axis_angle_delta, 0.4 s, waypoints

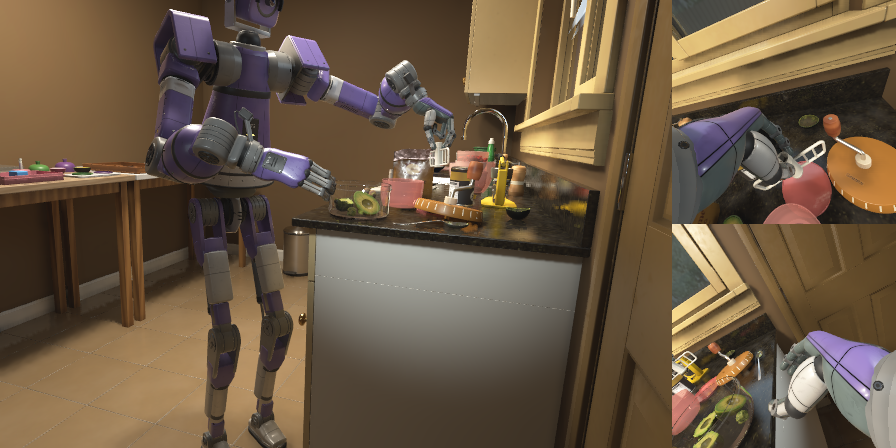R 519 -98 1004, -18 86 -47, 98 20 0, 48, tips 15 15 124, 21 79 126, 4 78 125, -12 79 121. L 477 347 1091, 21 -15 -97, -58 -81 0, 12, tips 15 -32 124, 24 -57 125, 7 -61 126, -10 -43 56. Base. Camera 1251 -650 1099, -76 63 -19, 63 78 4

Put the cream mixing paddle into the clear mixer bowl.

right position: 0.0 -0.1 0.1; gripper: 4.8; thumb: 0.0 0.0 0.0; index: 0.0 -0.1 0.0; middle: 0.0 -0.1 0.0; ring: 0.0 -0.1 0.0
left position: -2.2 -5.9 0.0; rotation: -0.02 0.01 -1.00 17.6; gripper: 0.0; thumb: 0.1 -1.0 -0.3; index: -0.1 0.4 -0.1; middle: -0.1 0.9 -0.5; ring: 0.0 0.1 0.1
base: 0.0 0.0 0.0
